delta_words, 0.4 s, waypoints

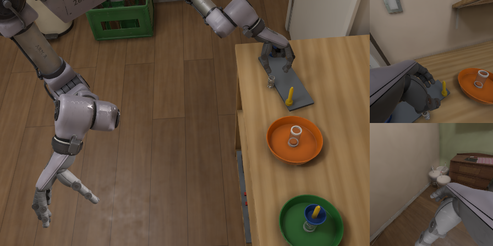R -328 839 353, 31 78 -54, -93 14 -34, 96, tips 15 -12 123, 26 105 124, 5 106 125, -16 106 122, -40 102 103. L 211 997 874, 6 89 -45, -100 4 -5, 36, tips 15 -21 125, 23 -72 126, 5 -72 125, -11 -40 66, -27 -38 60. Base. Camera 1132, -7 82 56, 100 8 0

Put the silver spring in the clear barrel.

R right 0 tipaway 0 L left 11 down 26 away 58 tipaway 5 ccw 13 tipleft 1 open 1t500500500i500500500m500500500r500500500l500500500 B500500500
